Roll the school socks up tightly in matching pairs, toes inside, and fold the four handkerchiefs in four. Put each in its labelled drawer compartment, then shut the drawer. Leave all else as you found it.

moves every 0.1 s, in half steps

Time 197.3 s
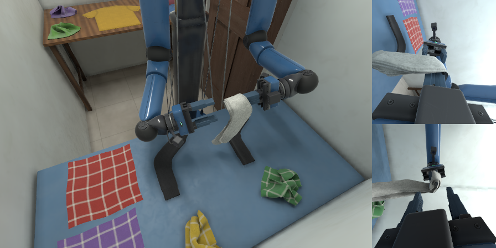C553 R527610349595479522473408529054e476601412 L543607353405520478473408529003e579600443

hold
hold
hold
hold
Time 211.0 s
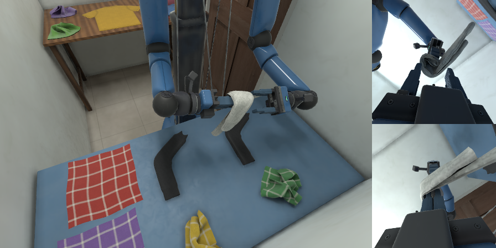C553 R544607354596518522476593529006e475600420 L560611358404484479511550414053e582600440

R500500500465494491500 L502500501534506508500
R500500500465494491500 L502500501534506508500
R502500501465494491500 L500500500535506509500
R502500501466494492500 L500500500535506509500
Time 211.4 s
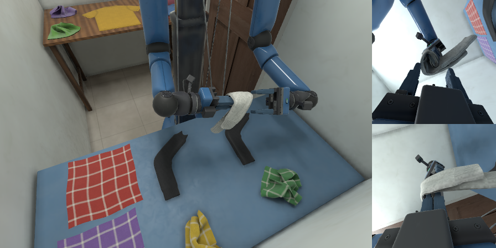C553 R544608354596518522482598501006e475600420 L560611358404484479503572431056e582600440

R500500500466492492500 L502500501534506508500
R500500500465492491500 L502500501534506508500
R502500501467494490500 L500500500532504507500
R502500501471496492500 L500500500528504505500
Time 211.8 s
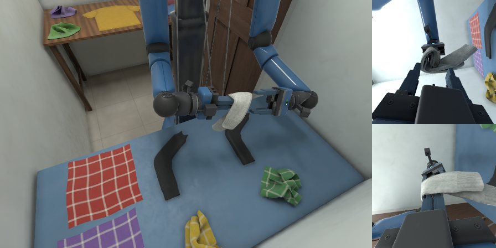C553 R544608354596517523488596475006e475600420 L561611358404484478496588452056e583600440

R500500500478496495500 L502500501522504505500
R500500500484496496500 L502498501516502504500
L500498500508502501500
hold
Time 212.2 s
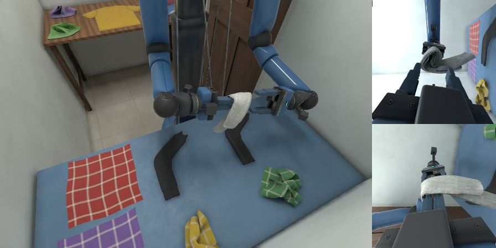C553 R544608354596517523492593463006e475600420 L561611358404484479493593464056e583600440

L500500500500500500500
hold
R499500502497500501500
hold
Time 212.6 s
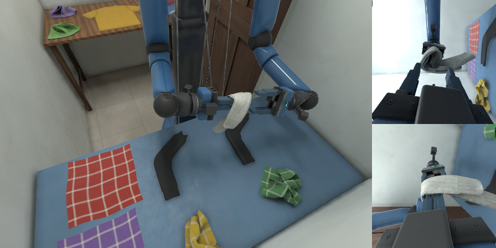C553 R544608354596518523492593463006e475600420 L561611358404484479493593464056e583600440

hold
hold
hold
hold
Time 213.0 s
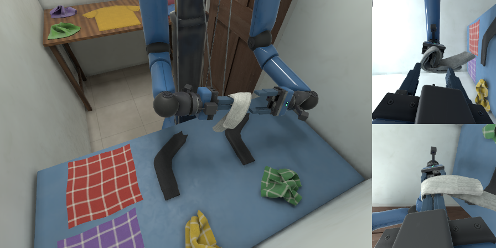C553 R544608354596518522492592463006e475600420 L561611358404484479493593464056e583600440

hold
hold
hold
hold
hold
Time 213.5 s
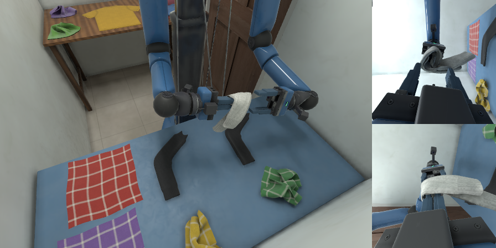C553 R544608354596518522492592463006e475600420 L561611358404484479493593464056e583600440

L497498503500500500504
L491494507500498500513
L485492509499498502500
L481492509499498502500
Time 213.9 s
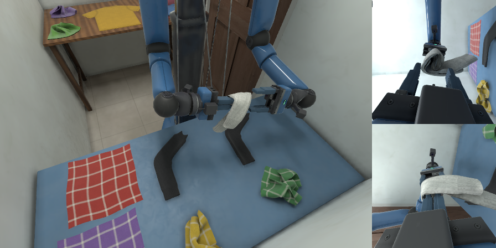C553 R544608354596518522492592463006e475600420 L559610360404483478493593463059e581600442

L476494505
L473496502
L472498499
L470498498
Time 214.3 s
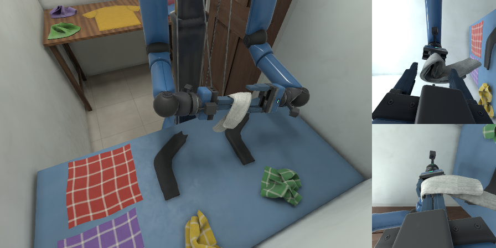C553 R544608354596518522492592463006e475600420 L553610360404483477493593463069e579600445

L467496495
L467494495499500502492
L474494495
L484496497500498500473
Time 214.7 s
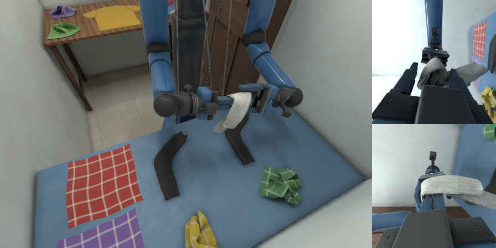C553 R544608354596518522492592463006e475600420 L546608359404483477492593463068e578600446

L494498498
L500498496500500500462
L501496492
L503496488500500500490
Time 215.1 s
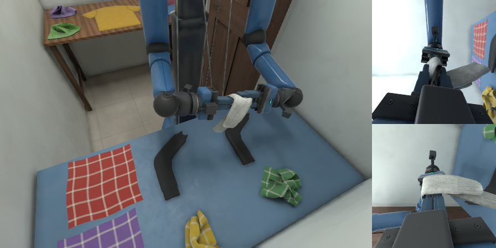C553 R544608354596518522492592463006e475600420 L546608358404483477492593463023e578600446

L504496491500500500490
L502496494500500500490
R500500500500500500500 L501498498500500500493
L500498500500500500493
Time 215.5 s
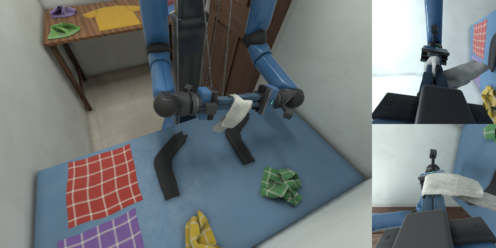C553 R544608354596517522492593463006e475600420 L546608357404483477492593463010e579600445

R499502502
L500498500500500500495
L500498500499500502495
hold
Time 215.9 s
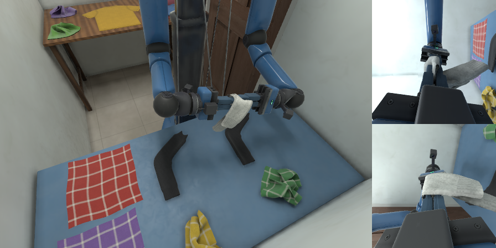C553 R544608354596517522492593463006e475600420 L546608357404483477492593463009e579600444

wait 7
R500500500500500500500
hold
hold
L500498500
R499502502499500502509
hold
hold
hold
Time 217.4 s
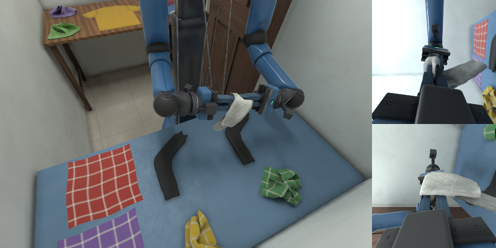C553 R544608354596517522492593463015e475600420 L546607357404482477492593463009e579600444

hold
R500498500
hold
hold
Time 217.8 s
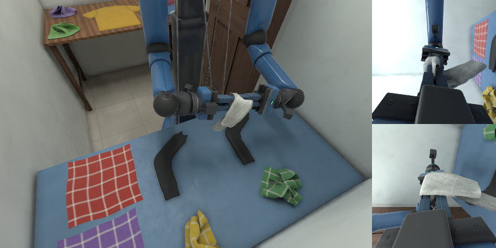C553 R544607354596517522492593463015e475600420 L546607357404482477492593463009e579600444

hold
hold
hold
hold
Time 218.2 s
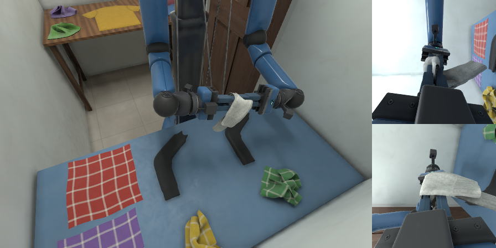C553 R544607354596517522492592463015e475600420 L546608357404482477492593463009e579600444

hold
hold
hold
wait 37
R492500499
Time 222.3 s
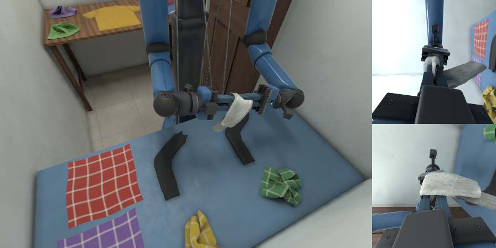C553 R544607354596517522492593463015e475600420 L546608357404482477492593463009e579600444

R484502497
R475498493
R466494492502498501503
R465494491504500502500
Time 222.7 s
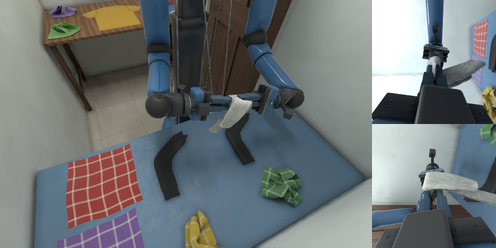C553 R538607352596517522492593464015e476600419 L546608357404483477492593463009e579600444

R470496494508502501506 L500500500496498498500
R480496500520504504500 L500500500493498497500
R487498505530504506509 L502500501489498495500
R491498507534504508500 L503502499486498496500
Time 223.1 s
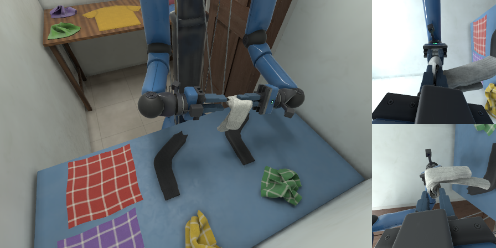C553 R533606353596517523488597481024e476600419 L546608357404484477495590457009e579600445

R492500508535506509504 L501502498488498497500
R494500504535506509500 L498502499489498495500
R495500502534506508504 L498502499487498495500
R496500500534506508500 L500502500486498496500
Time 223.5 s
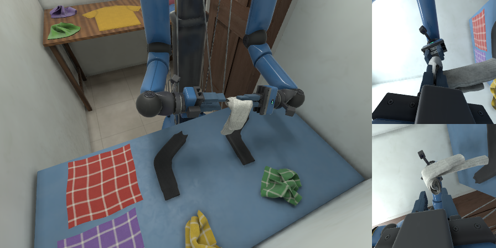C553 R532606354596517523481598508032e476600420 L546608356404484477498586449009e579600444

R498500499535506509504 L500502500486498496500
R499502497535504509500 L500502500486498496500
R498502499534504508504 L501502498488498497500
R498502499534506508500 L501502498489498495500
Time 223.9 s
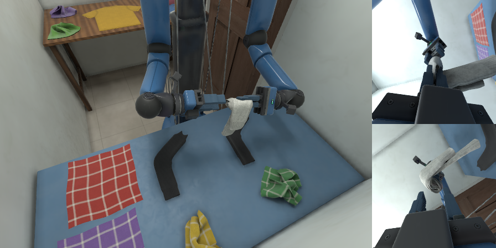C553 R532607353596516523476592531040e476600419 L546609356404484477500582442009e579600444

R498504499534506508504 L500502500487498495500
R498504499534506508500 L500502500486498496500
R498502499534506508504 L500502500486498496500
R500502500534506508500 L500502500486498496500
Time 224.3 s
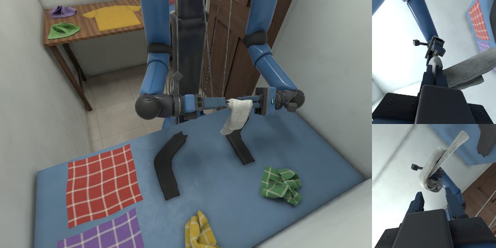C553 R531608353596516523473577558048e476600419 L546610356404485477504575434009e579600443

R500502500534506508504 L500502500486496496500
R500502500535506509500 L500502500486496496500
R498502499535506509504 L500502500486498496500
R498502499534506508500 L500502500487498495500
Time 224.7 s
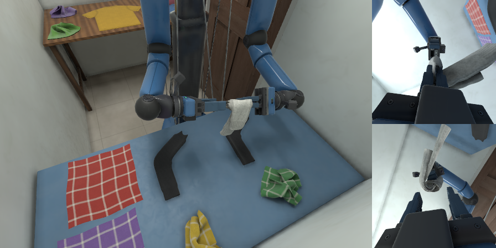C553 R531608353596516523472556578056e476600419 L546610356404485477507568427009e579600444

R500502500534504508504 L500502500487498495500
R500504500534504508500 L500502500486498496500
R500504500534506508505 L501502498486498496500
R498502499534506508500 L501502498486498496500
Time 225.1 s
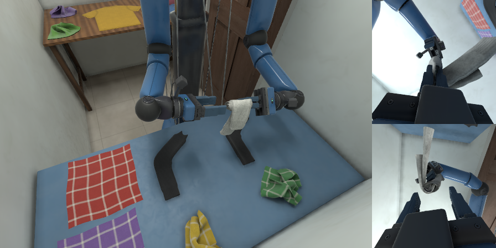C553 R531609353596515523473532591065e477600419 L546611356404486477511560421009e579600443

R498502499534506508504 L500502500488498497500
R501502498534506508500 L500502500488498497500
R500502500535506509504 L500502500486498496500
R500502500535504509500 L500502500486498496500
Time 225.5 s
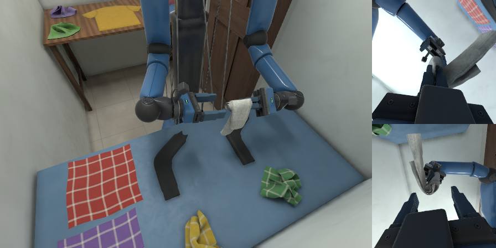C553 R531610352596515523476504597073e477600419 L546611356404486477513552415009e579600443

R500502500534504508500 L500502500487498495500
R500502500534506508500 L501502498487498495500
R500502500534506508500 L501502498486498496500
R500502500534506508500 L500502500486498496500
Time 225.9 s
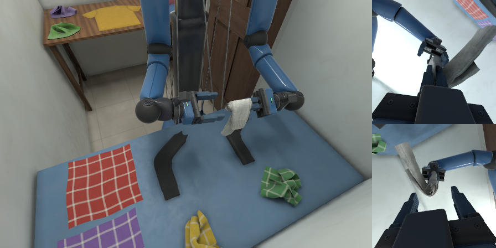C553 R531610352596514523480478595073e477600419 L547612355404487477516543411009e579600443

R499502497534506508500 L500502500486498496500
R499502497535504509500 L500502500486498496500
R500502500535504509503 L500502500486498496500
R500502500533506510500 L500502500486498496500
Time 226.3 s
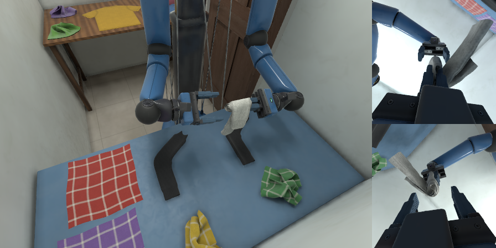C553 R531611352596514523486451586073e477600418 L547613355404487477518533407009e579600443

R500502500533506510500 L500502500486498496500
R500502500534504508500 L500502500488498497500
R500502500534504508503 L501502498488498497500
R500502500534506508503 L501502498486498496500
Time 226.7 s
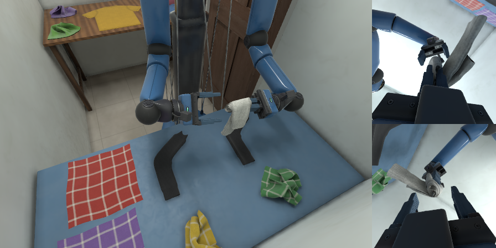C553 R531611352596514523493430571073e477600418 L547613355404487477520524405009e579600442

R501502498534506508500 L500502500486498496500
R501502498534504508500 L500502500486498496500
R500502500533504510500 L498502499486498496500
R500502500531504509500 L498500499488500497500
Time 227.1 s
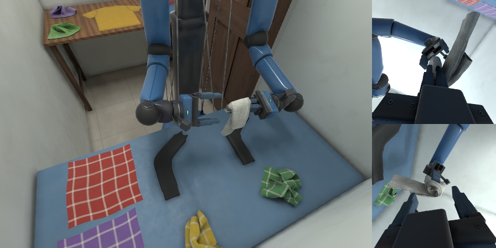C553 R531612352596514523500415553076e476601418 L547614355404487476521516404009e579600442

R500502500527504507500 L500500500488500497500
R500500500522504505500 L500502500490498498500
R500500500516502504500 L500502500494498499500
R500500500508502501500
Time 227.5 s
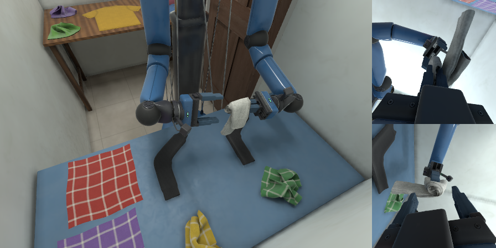C553 R531612351596514523505407537076e476601418 L547614355404486477522509403009e580600442

hold
R499500502500500500500
hold
hold
hold
hold
hold
hold
hold
hold
hold
L500500500498500499500
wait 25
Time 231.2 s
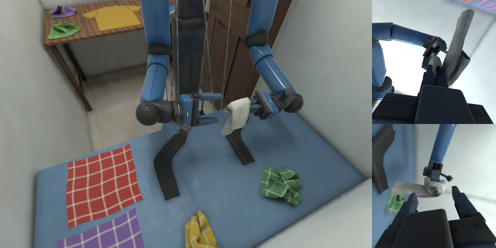C553 R531612352596514523505407536076e477601418 L547614355404487477522509403009e580600442

R499498497497498503500 L500500500
R497498497491496507500 L500504500
R497500497485496509500 L499508502499500497500
R497500497482496512500 L499510502
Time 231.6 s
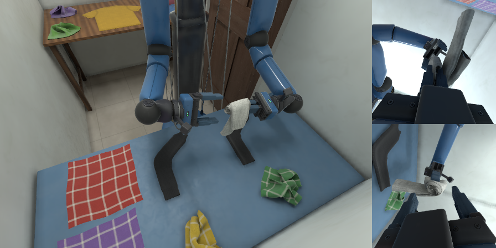C553 R531612351595520524508410542076e476601417 L547615355404487477522509403009e580600441

R496500494478494515500 L499510502499500497500
R496498494478492517500 L499510502499500497500
R498500495477492518500 L499512502497500497500
R498500495475492518497 L499512502497500497500
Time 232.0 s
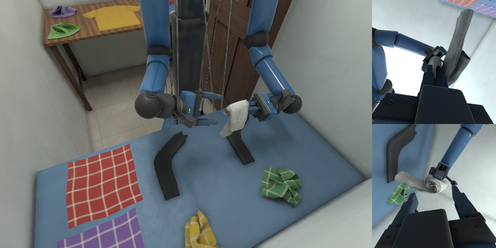C553 R530612350590536524516420558076e476601415 L546618355403489477522507403009e580600441

R497500497476492516500 L499512502500500496500
R497502497476492516500 L501512503
R498504499478492517500 L501512503499500497500
R497504501478490517500 L499512502497500497500
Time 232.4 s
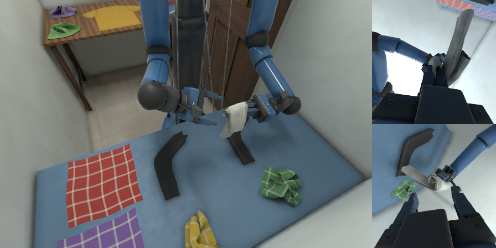C553 R529613349584549522521433571073e476601414 L546620356403491477522507403009e580600441

R499504502478488517500 L499512502499500497500
R502504501480488517500 L499512502499500497500
R504504502480488517500 L499512502500500496500
R506504502478488517500 L499512502
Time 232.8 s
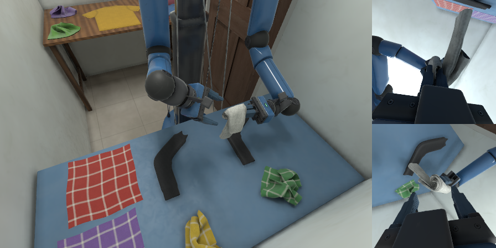C553 R529614349575563520522448583073e476601413 L546623356403493478522506403009e580600441

R507504503478486517500 L499512502499500497500
R507506503480486517500 L499512502499500497500
R509506504480488517500 L499512502499500497500
R509504504480488517500 L500512500499498497500
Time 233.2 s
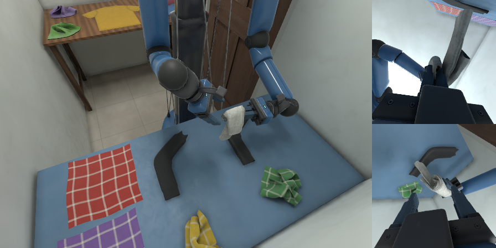C553 R531615350562577514518468593073e476601413 L546626356403495478522506403009e580600440

R509504504480488517500 L500510500498498495500
R510504502478488517500 L499510502
R511504505478486517500 L499510502499500497500
R511504505480486517500 L499510502499500497500
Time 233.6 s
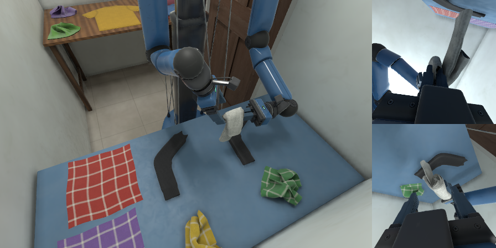C553 R534616351550587506512486598073e476601413 L546629357403497477523505403009e580600440

R509504504481486518500 L499510502499500497500
R509504504483486519500 L499508502
R511508505485486520500 L499508502499500497500
R510510507484486522497 L500508500
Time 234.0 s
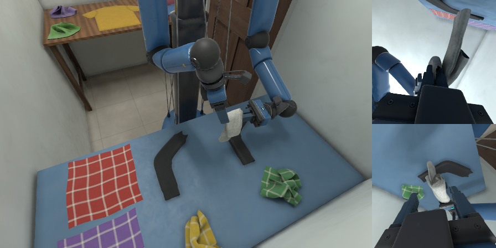C553 R536617351538593500503499600073e477601411 L546631357403499477523505403009e580600440

R511510509484486522500 L500508500
R513512510484486522500 L499506502498500499500
R514514508484486522500 L499506502
R514512508485486520500 L499506502
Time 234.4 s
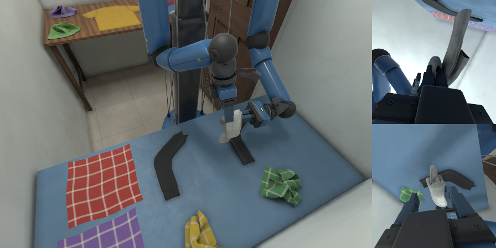C553 R539621353520597490490512599070e478601410 L546633357403499477523504403009e580600440

R512512507486486518500 L500506500498500499500
R509512508487488516500 L500506500
R508510508490492513500 L499504502499500497500
R507506505493494510500
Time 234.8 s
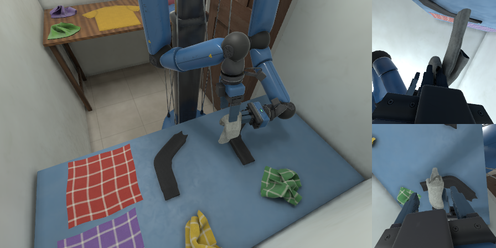C553 R541623355509598482479520596070e479601409 L546634357403500477523504403009e580600439

R504502502
hold
R500500500
hold
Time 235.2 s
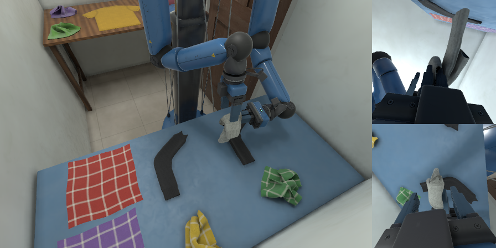C553 R542624355507598481477520595070e480601409 L546634357403500477523504403009e580600439

hold
hold
hold
R501508498
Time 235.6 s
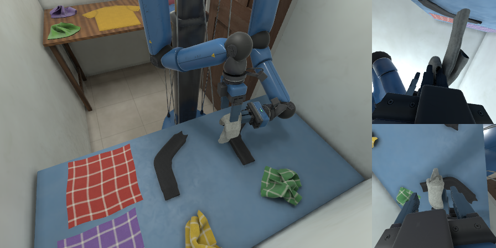C553 R542624355507598481478520595070e480601409 L546634357403500477523504403009e580600439

R502516496501500503497
R502526494 L501500498497500501500
R503534493501500503500
R501544494503500503500
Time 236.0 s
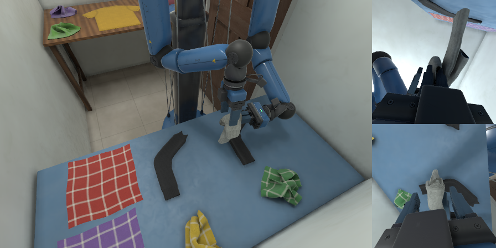C553 R542629354505598482477519596067e480601409 L546634357403500477523503403009e581599439

R500546496504500502492
R500536500 L499498502494500499500
R499524502498500499493 L499498502486500496500
R498512504 L500500500479498493500
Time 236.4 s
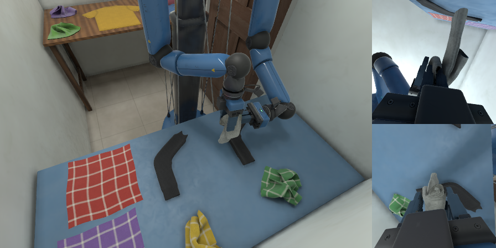C553 R542638353504598483477518596052e478601410 L546634357403500478522498403009e581600439

R498502504500500500494 L500500500473498493500
R500498504 L500500500470500494500
R500498504 L500500500470500494500
R498500504 L500498500471500492500
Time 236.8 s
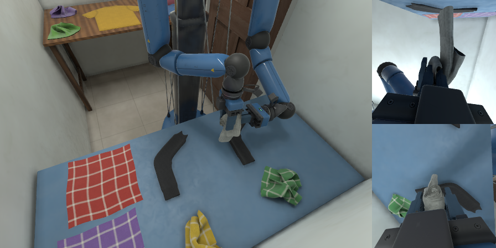C553 R542638354504598483477518596046e478601411 L546634357403500477523477405009e580600439

L500498500469500491500
R499498502 L500500500468500493500
R499498502500500500497 L499500502470500494500
L500500500471500492500
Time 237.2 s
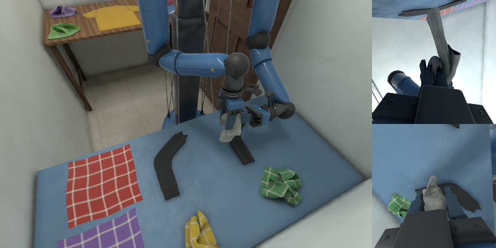C553 R542638355504598483477518596046e478601411 L546634357403500477521454413009e580600439

R499500502500500500506 L500500500471500492500
L500498500470500494500
R499498502500500500505 L499498502470500494500
L500500500469500491500
